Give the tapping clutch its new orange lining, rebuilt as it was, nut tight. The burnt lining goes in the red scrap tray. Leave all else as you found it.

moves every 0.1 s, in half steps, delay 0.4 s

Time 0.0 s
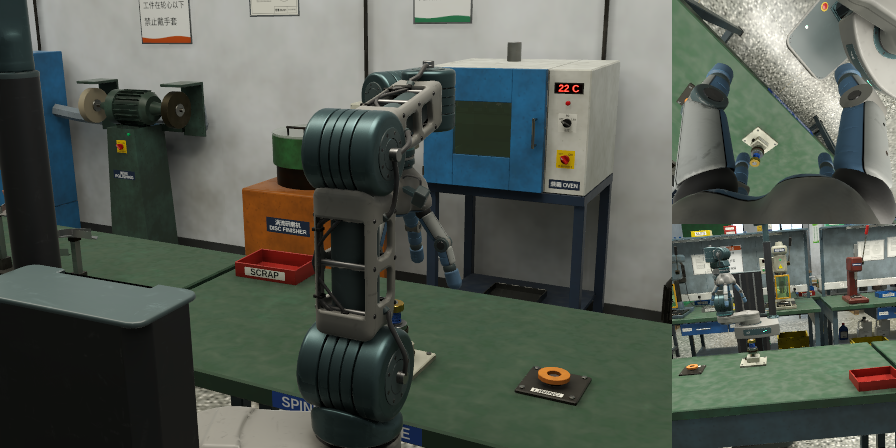C515 R518596541500600500411500546160t500407658i593500658m500593658r407500658e502540480

hold
B500500502
B501500508
B502500517
B504500525
B505500533
B506500540
R498500500 B506500547
B507500553
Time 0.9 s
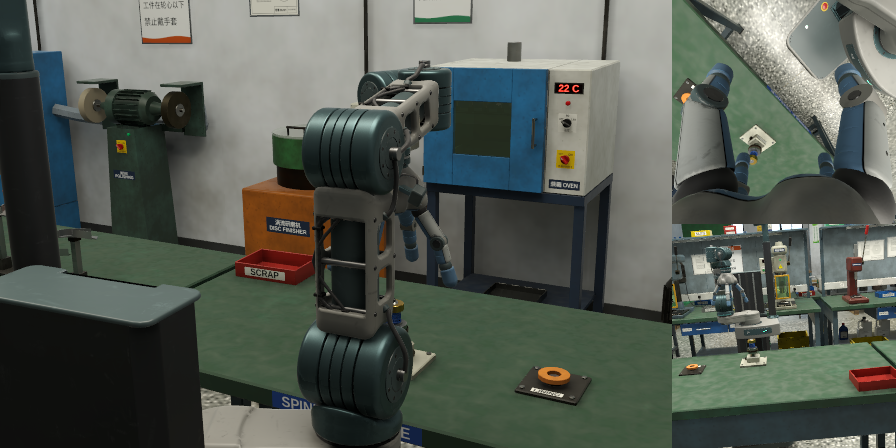C515 R516596544500600500410500543160t500407658i593500658m500593658r407500658e502540481

B508500558
R500500502 B510501564
B510501569
R498500502 B510501573
B511501575
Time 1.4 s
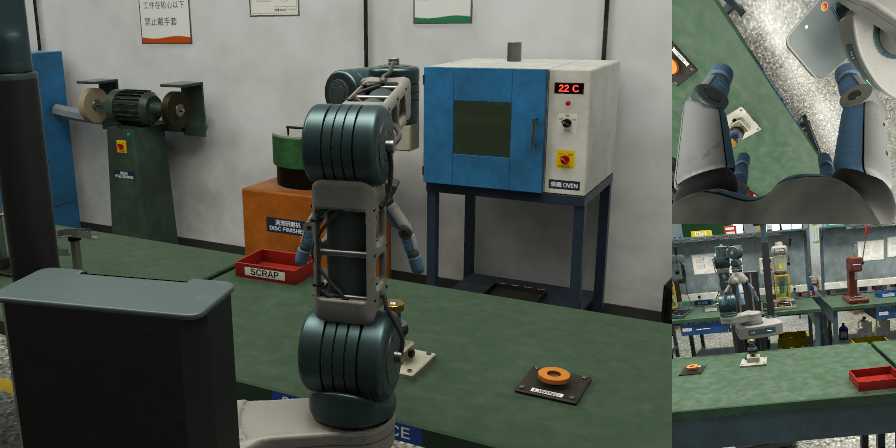C515 R503596557500600500404500527160t500407658i593500658m500593658r407500658e501540492

B512501578
B512501580
B511501582
B511501582
B512501581
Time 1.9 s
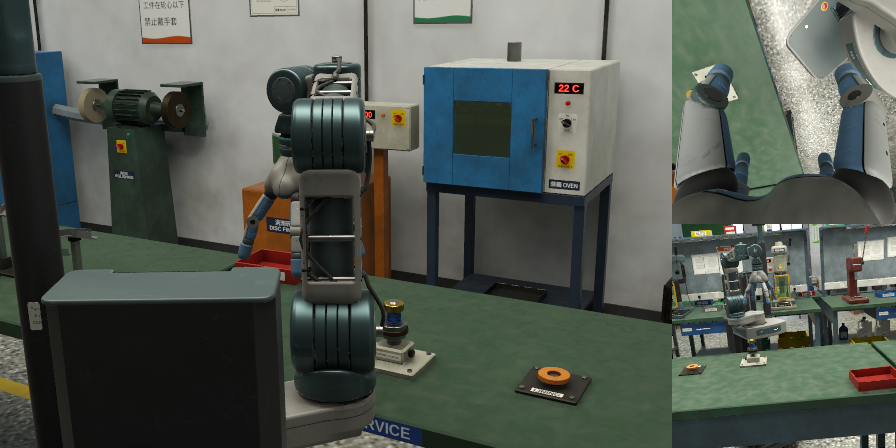C515 R479596573500600500400500500160t500407658i593500658m500593658r407500658e495540509

B512501580
B511501578
B510501574
B510501570
B510501566
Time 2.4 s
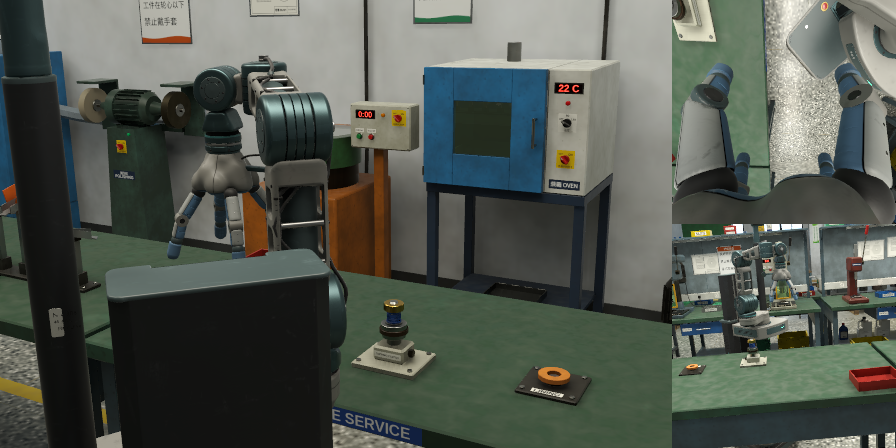C515 R448596582500600500405500469160t500407658i593500658m500593658r407500658e483540526

B509501561
B508501555
B507501549
R502500500 B506501542
B505501535
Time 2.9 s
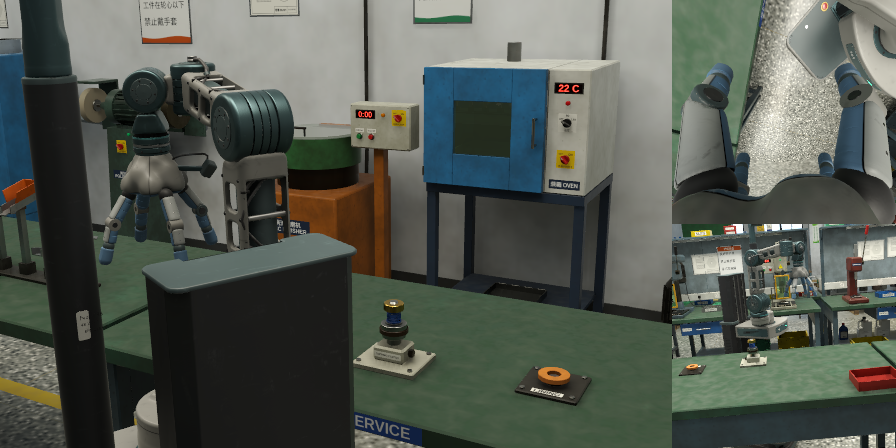C515 R419596582500600500417500444160t500407658i593500658m500593658r407500658e467540538

B504501528
B502501521
B501501513
R502500502 B501501505
B507501493
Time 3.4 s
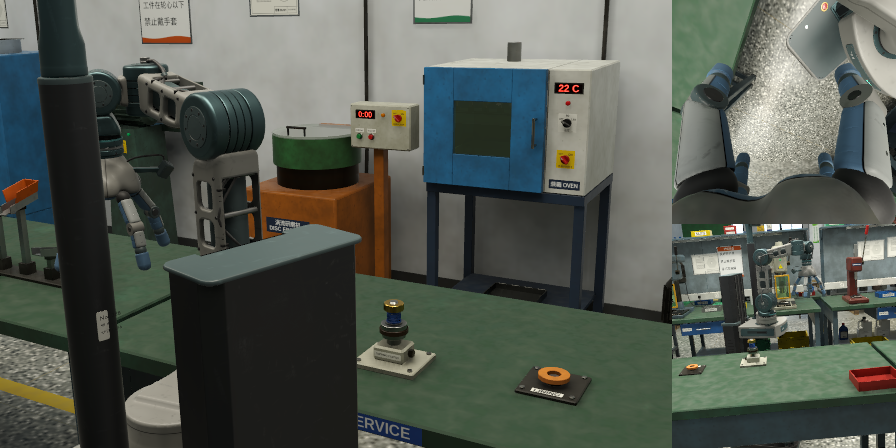C515 R402596578500600500428500431160t500407658i593500658m500593658r407500658e456540543

B517500479
B529500462
R498502502 B539499448
R500500502 B548497437
B555496428
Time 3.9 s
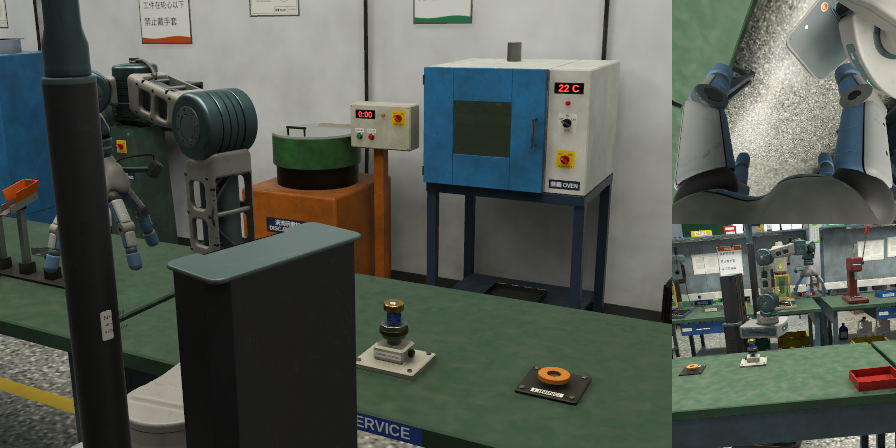C515 R399596578500600500429500429160t500407658i593500658m500593658r407500658e453540544

B560496425
R500502502 B562495425
B561495424
B558495429
B554496437
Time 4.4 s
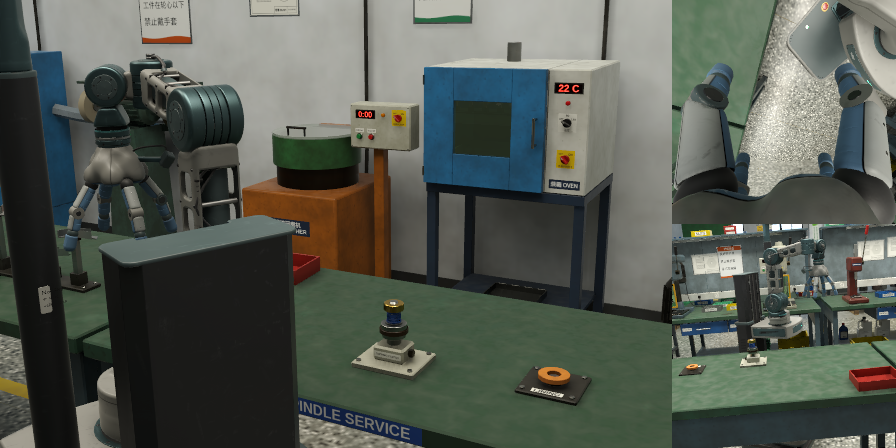C515 R401596606500600500416500445160t500407658i593500658m500593658r407500658e448540560

B546496447
B536497458
B525498472
R499498496 B514498488
R498498498 B505499495
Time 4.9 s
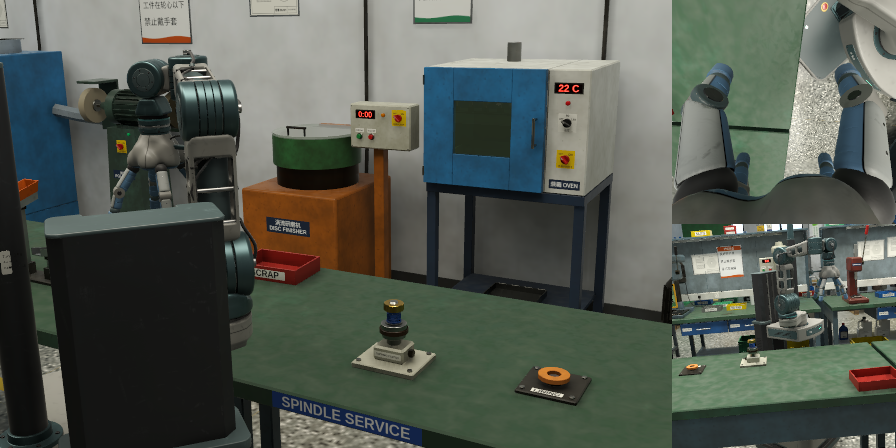C515 R412597640500600500405500469160t500407658i593500658m500593658r407500658e445540583

B500499490
B500499475
B502498459
B503498448
R502500500 B503498441
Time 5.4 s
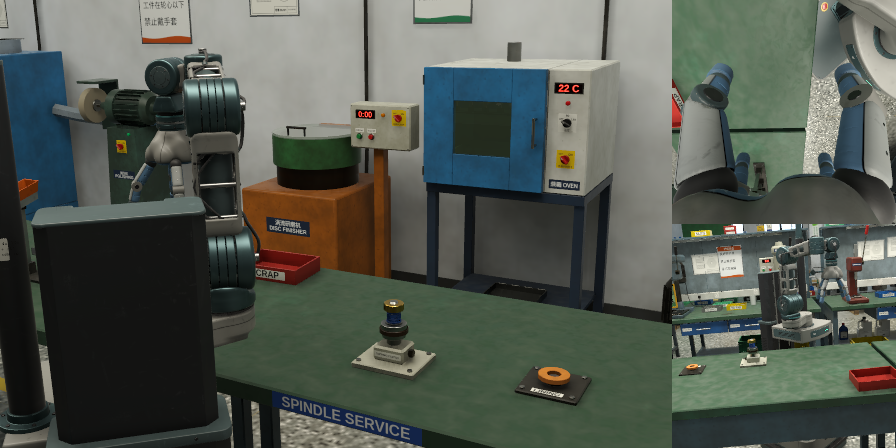C515 R417597649500600500403500477160t500407658i593500658m500593658r407500658e446540592

B503498435
B503498430
B503498428
B503498427
B503498429
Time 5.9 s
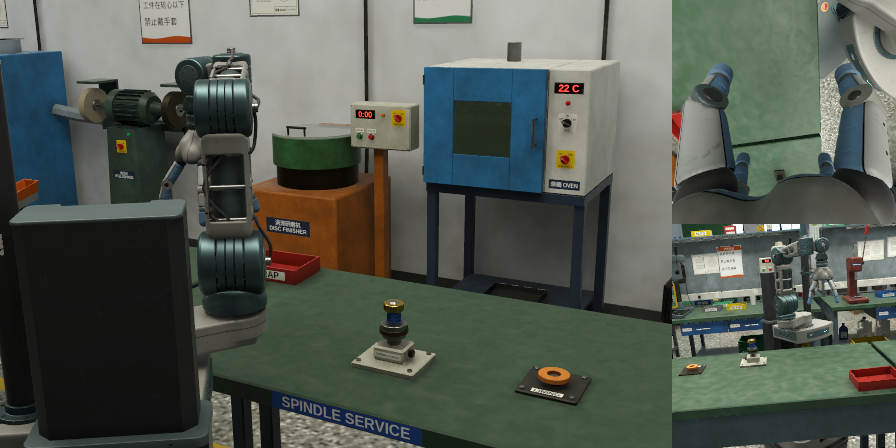C515 R435596648500600500400500495160t500407658i593500658m500593658r407500658e451540588

B503498434
B503498441
B502498449
B501498459
B500498470
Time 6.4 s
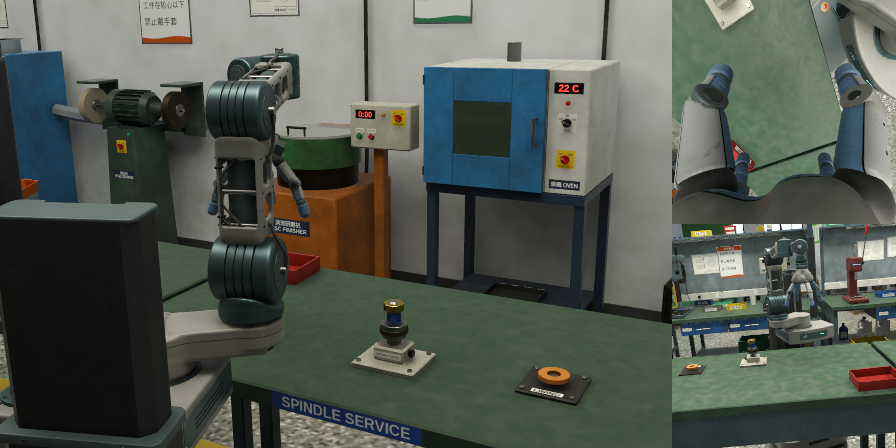C515 R460596641500600500403500522160t500407658i593500658m500593658r407500658e460540579

R498500500 B500498483
R498500502
R498500502
hold
hold
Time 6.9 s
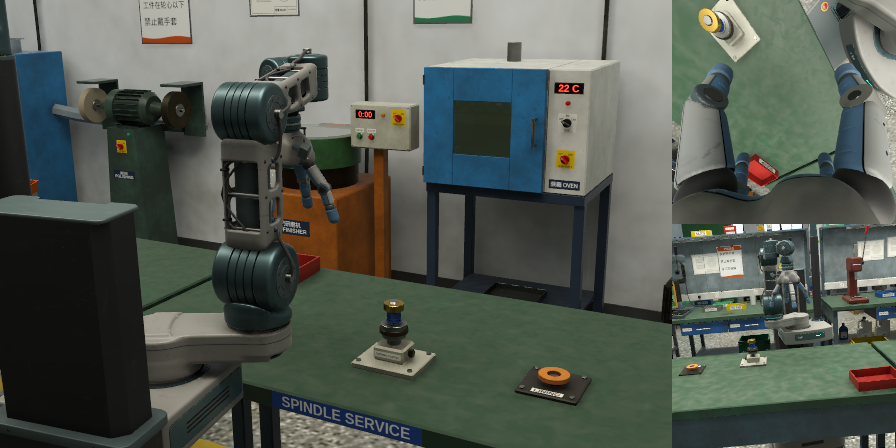C515 R474596634500600500407500538160t500407658i593500658m500593658r407500658e463540572

hold
R514500498500508500500t500503500i497500500m500497500r503500500e479500495 B500500500
R523506492500518500500t500512500i488500500m500488500r512500500e452506492
R535512488500532500500t500512500e433512497
R546514482500544498500t500511499i489500499m500489499r511500499e424514508
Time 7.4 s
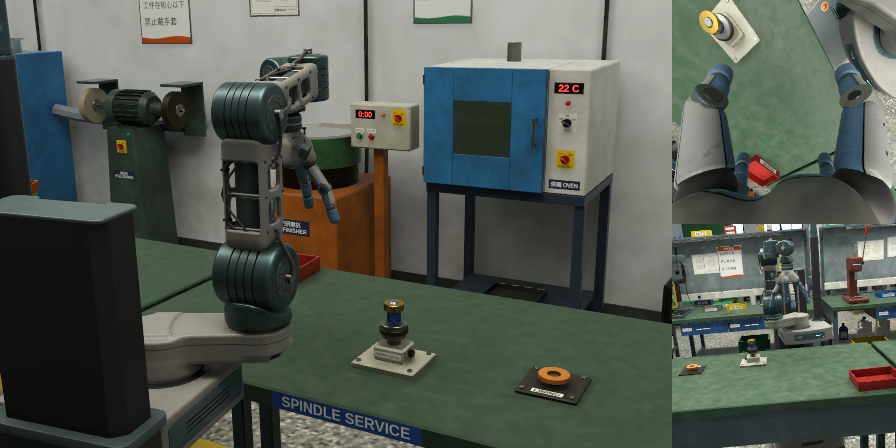C515 R474596634500600500408500538160t500407658i593500658m500593658r407500658e464540572

R557514477500558498500t500511499i490500499m500490499r510500499e420516521
R565514475500566498500t500512500i489500500m500489500r511500500e417516540
R567512473500572498500t500513500i488500500m500488500r512500500e435508551
R564510469500574498500t500513500i488500500m500488500r512500500e471498543
R566506467500574498500t500512500i488500500m500488500r512500500e501494532
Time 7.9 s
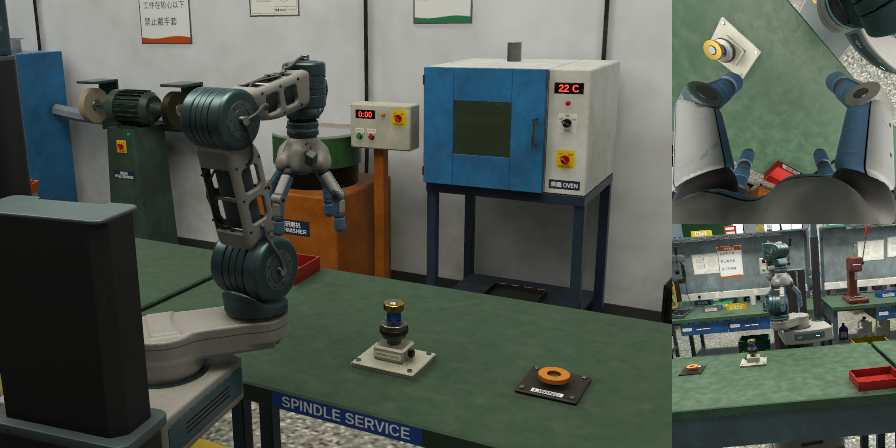C515 R483600631499600500421499561139t500422657i580500658m500580658r420500658e452542571

R570512470500574498500t500512500i488500500m500488500r512500500e521492527
R569520477498574498500t500512500i488500500m500488500r512500500
R566522479498574498500t500512500i488500500m500488500r512500500
R561524478500574498500t500512500i488500500m500488500r512500500
R559528478500574498500t500510500i488500500m500488500r512500500
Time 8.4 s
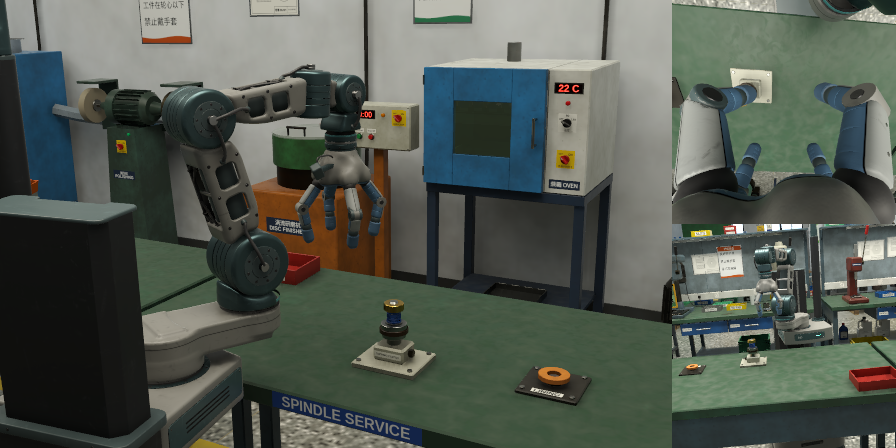C515 R501604624499600501475499597101t500442657i562500658m500562657r438500657e442543582

R554532481500574498500t500505500i489500500m500489500r511500500
R550534484500572498500t500503500i495500500m500495500r505500500
R540536485500570498500t500501500
R531540489498568498500t500505499i494500498m500494498r506500498
R517544493498562498500t500501500i499500500m500499500r501500500
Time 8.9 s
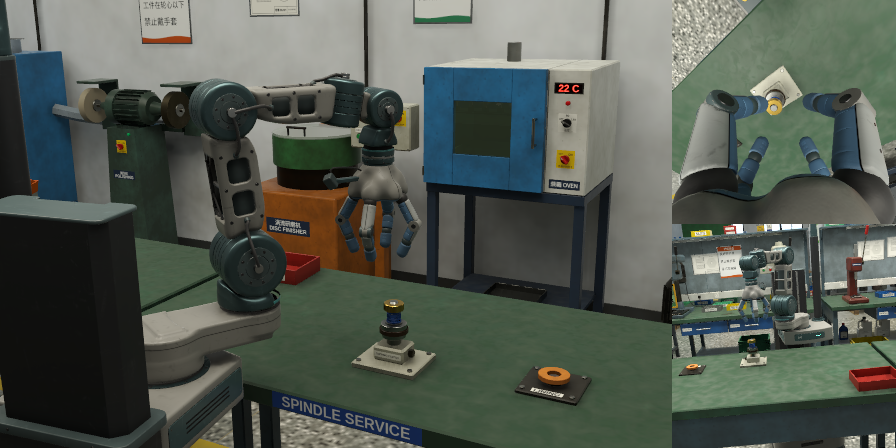C515 R517611618499600500542500591066t500460657i544500658m500544658r456500658e451541589

R508544497500552498500t500504499i493500498m500493498r507500498
R502534500502538498500t500498501i500500501m500500501r500500501
R500522500500524500500
R498512500500512500500
Rt500499500i501500500
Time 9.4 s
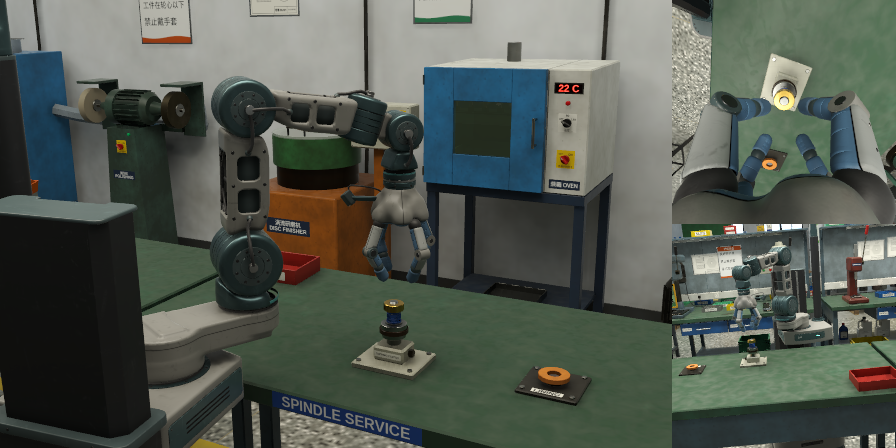C515 R526622615500600500587500550056t500463657i538500657m500538657r462500657e458540594

hold
hold
R500504500500516500500t500501500i499500500m500499500r502500500
R496508501500536500500t500505499i494500499m500493498r507500498
R494514503500564500500t500501500i499500500m500499500r501500500
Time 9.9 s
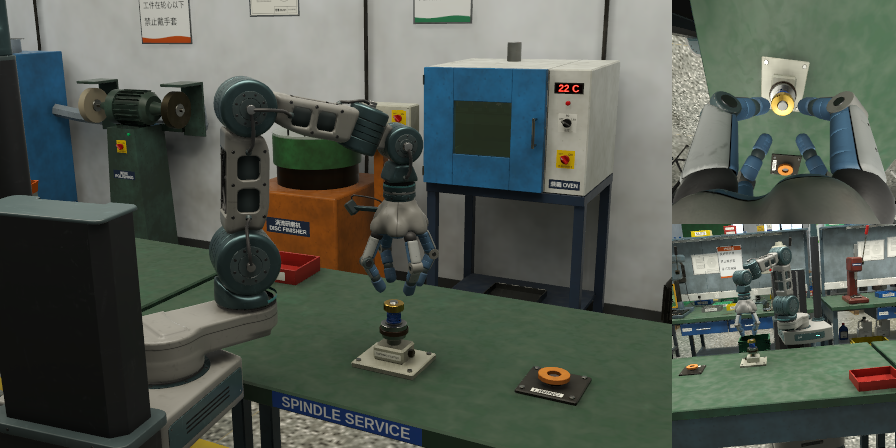C515 R526626615500600500594500535057t500462658i538500657m500538658r462500658e459540596

R494516501500588500500t500505499i493500498m500492498r508500498
R492516501500604500500t500499501i501500501m500501501r498500501
R494516501500612500500
R496516501500616500500t500498500i503500501
R498516500500618500500m500502500
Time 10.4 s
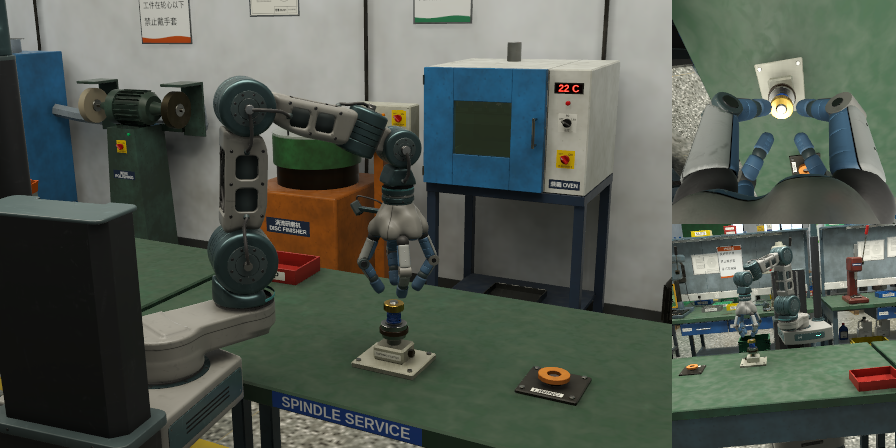C515 R525628616500600500600500502052t500464657i535500657m500535657r465500657e459540597

R498514500500618500500
R498514502500616500500
R500514500500616500500
R500514500500616500500
R500514500498610500500
